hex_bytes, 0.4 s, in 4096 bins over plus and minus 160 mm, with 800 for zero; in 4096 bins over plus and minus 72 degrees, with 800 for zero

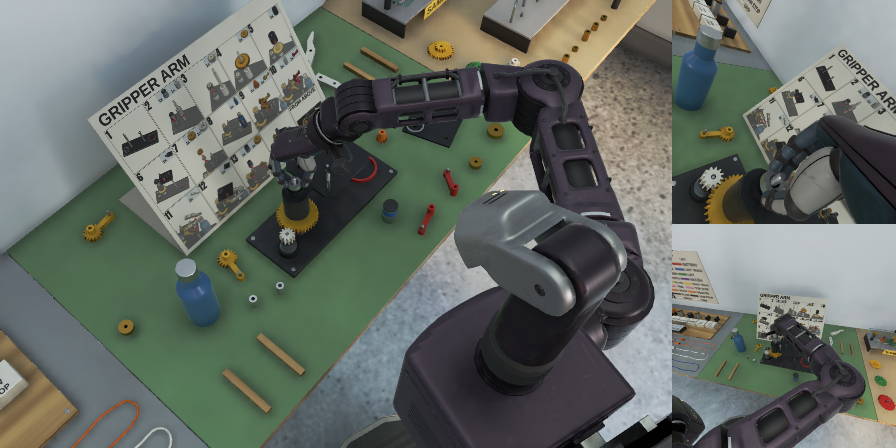R -75 861 622, -5 100 -6, -98 -4 18, 17, tips 12 18 105, 20 48 106, 6 48 106, -9 36 47, -18 35 43. Base. Camera 1022, 0 85 53, 100 0 0

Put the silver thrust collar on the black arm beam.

8058048258077D67FFF9E800800800800800800800800800800800800800800800800800800
